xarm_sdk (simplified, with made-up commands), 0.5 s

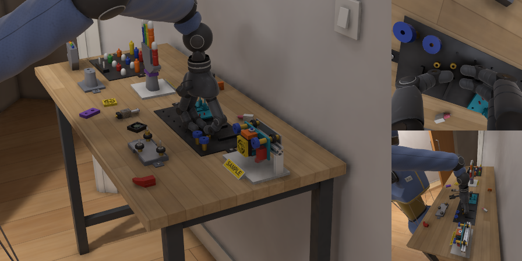R 770 -101 6, 1 0 -100, -54 84 0, 13, tips 0 -18 158, 15 16 160, -15 17 160. Base. Camera 449 -1667 759, 17 89 -42, 98 -21 -5
arm.set_servo_cartesian([770.0, -101.3, 6.4, -179.8, 0.5, -147.6])
arm.set_gripper_position(70)
arm.move_thumb(0.0, -18.5, 158.2)
arm.move_index(15.2, 16.4, 159.6)
arm.move_middle(-15.2, 16.6, 159.7)
base.move(0.0, 0.0, 0.0)

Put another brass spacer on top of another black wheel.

arm.set_servo_cartesian([760.3, -108.0, 6.0, -179.8, 0.4, -147.6])
arm.set_gripper_position(78)
arm.move_index(15.2, 17.5, 159.5)
arm.move_middle(-15.2, 17.8, 159.5)
base.move(0.0, 0.2, 0.0)
